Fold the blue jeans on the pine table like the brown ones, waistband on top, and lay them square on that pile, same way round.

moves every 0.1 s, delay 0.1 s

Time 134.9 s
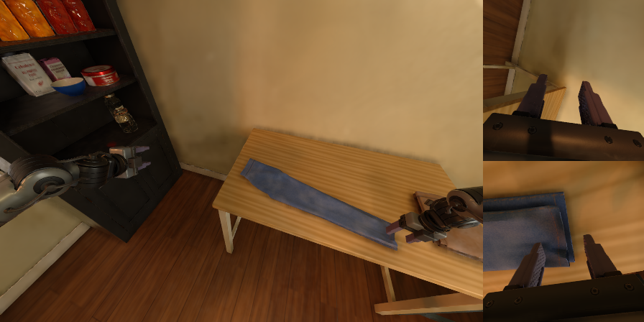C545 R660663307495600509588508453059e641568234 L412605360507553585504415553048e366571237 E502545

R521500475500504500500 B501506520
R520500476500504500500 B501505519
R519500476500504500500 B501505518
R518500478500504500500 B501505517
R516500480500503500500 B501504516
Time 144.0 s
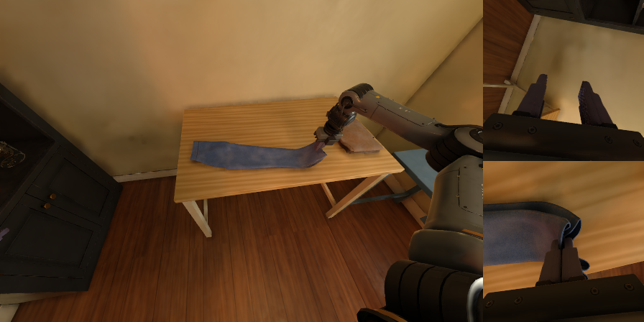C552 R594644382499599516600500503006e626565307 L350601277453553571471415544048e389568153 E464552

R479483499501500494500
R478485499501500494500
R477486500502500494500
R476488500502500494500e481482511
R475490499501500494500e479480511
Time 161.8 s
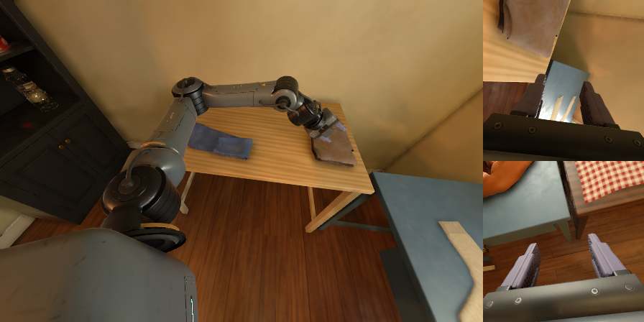C552 R605623122555583489480500402071e516574080 L588604365579559517558419510052e457568365 E575552

L455507524501503506500
L455507524501502506500
L455507523501502506500
L455508524500502507500
L455508524500502507500
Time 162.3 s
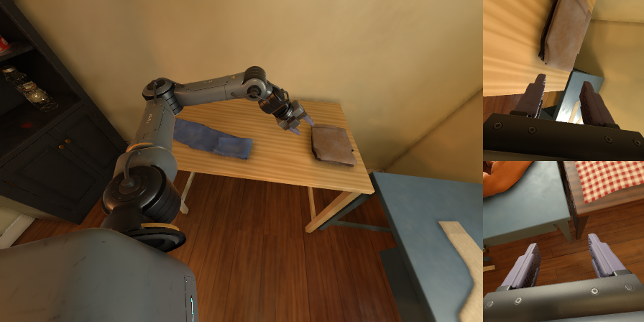C552 R605623122555583489480500402071e516574080 L563608378573567515567426505052e437569363 E575552

L455507524501502506500e471504492
L454508523501503506500e473505491
L454509522501503506500e474504491
L455508522501502506500
L454509522501502507500
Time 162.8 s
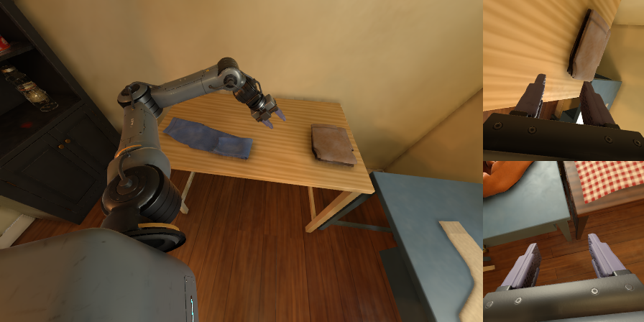C552 R605623122555583489480500402071e516574080 L538612391565575513576434501052e422570357 E575552

L454509521501502507500
L454510521501502506500
L454509521501502506500e483500492
L453510520501502507500e487500491
L453510519501502507500e487497492
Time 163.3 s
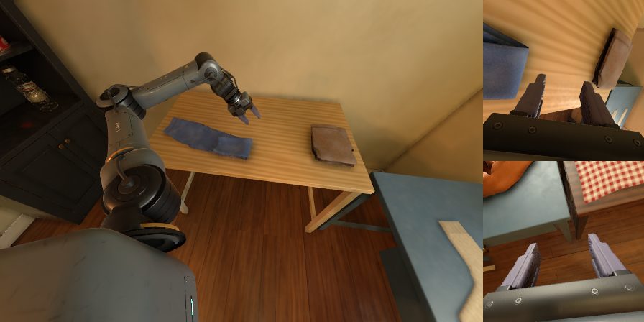C552 R605623122555583489480500402071e516574080 L512617402556582512583444496052e412570351 E575552

L452511519501502507500e488496492
L453511519500503506500e489490493
L453511519501503506500e490484492
L453511518501502507500
L453512517501502507500
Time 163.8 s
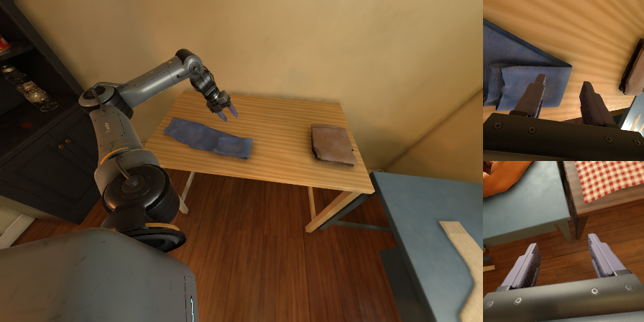C552 R605623122555583489480500402071e516574080 L486623412546588511589454491052e407563347 E575552

L453512517501502506500
L452513517501502506500
L452513517501502506500
L452513516501502507500e500496500
L452513515501502507500
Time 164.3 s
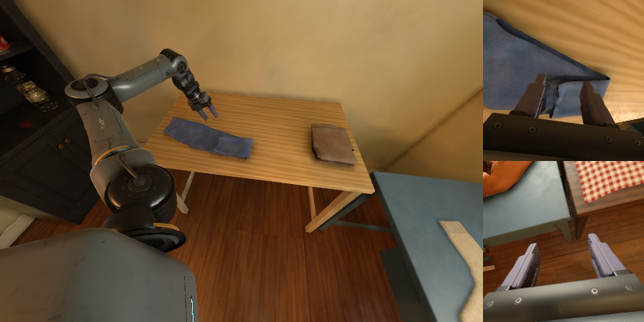C552 R605622122555583489480500402071e516574080 L459630421536593510593465487052e406559346 E575552

L452513515501502506500
L452514515502502506500
L452514515502502507500
L452514514501502507500
L452514514501502507500
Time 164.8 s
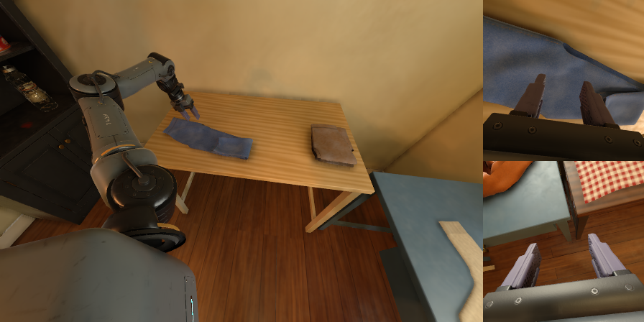C552 R605623122555583489480500402071e516574080 L432638429525596511596477482052e410557349 E575552

L452514514501502507500
L451515514501502506500
L451515513501502506500
L454514513502502507500
L463511511502502506500
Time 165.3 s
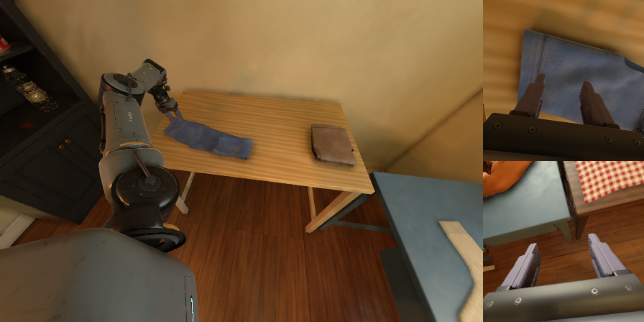C552 R605623122555583489480500402071e516574080 L405646436514598511597488478052e422564357 E575552

L475507507501501504500
L488504504
L496502502
hold
L500500500500500500500
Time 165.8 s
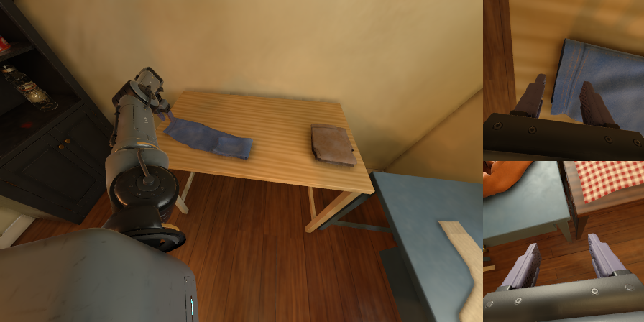C552 R605623122555583489480500402071e516574080 L396648439510599512597493476052e424568358 E575552

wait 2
L501503500
L501507500
L502510499
L503512499
L503512500
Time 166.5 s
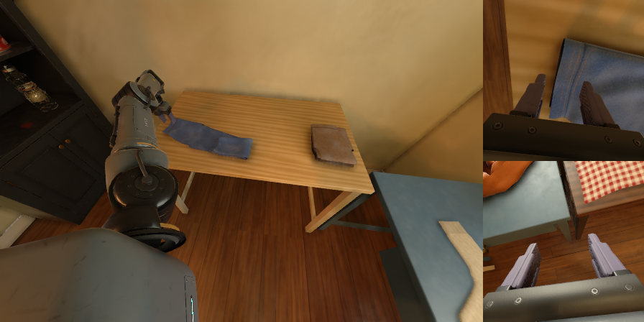C552 R605623122555583489480500402071e516574080 L397652439510599512597493476052e423569357 E575552

L503512500
L501513500
L500512500
L500510500
L500507500
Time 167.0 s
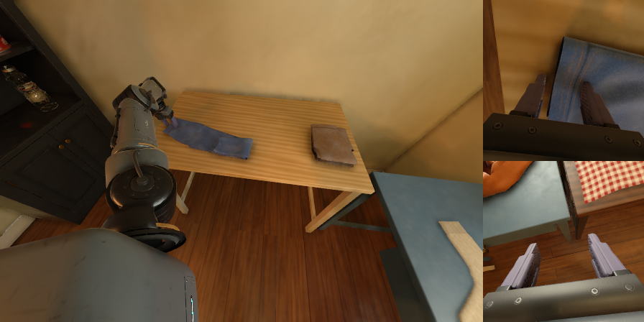C552 R605623122555583489480500402071e516574080 L398659439510599512597493476052e423571357 E575552

hold
hold
hold
L502502500500500501494
L503502499
L503502499
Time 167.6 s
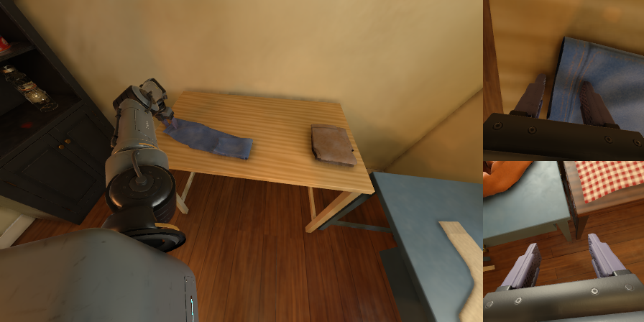C552 R605623122555583489480500402071e516574080 L398659439510599512597493476052e423571357 E575552

L504502499
L503502499500500500494
L503502499
L502502499500500500494
L503502499
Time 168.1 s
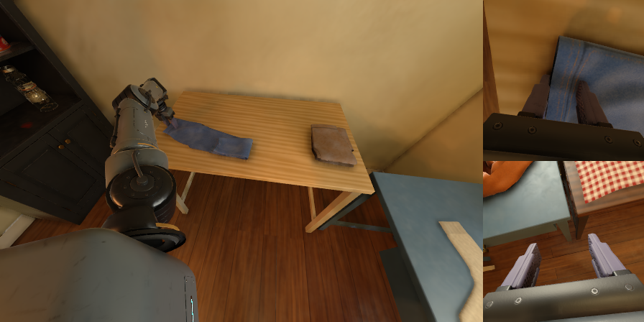C552 R605623122555583489480500402071e516574080 L399659438511599511597492476035e423571357 E575552

L503502499501500501494
L503502498
L502503498500500501494
L503503498
L503503498500500500494
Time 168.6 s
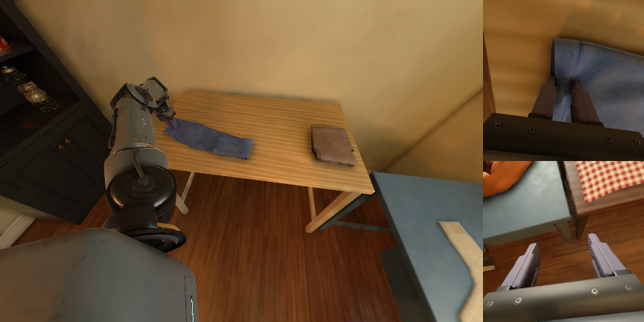C552 R605623122555583489480500402071e516574080 L401659438510599512597493476025e422569357 E575552

L503503498
L503503498500500501494
L504503498
L502504498500501500494
hold
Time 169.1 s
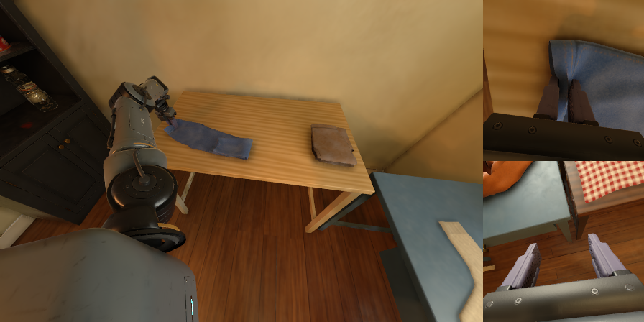C552 R605623122555583489480500402071e516574080 L402659438510599512597493476017e421568356 E575552

hold
hold
L501504498499500501494
hold
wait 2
L501499498
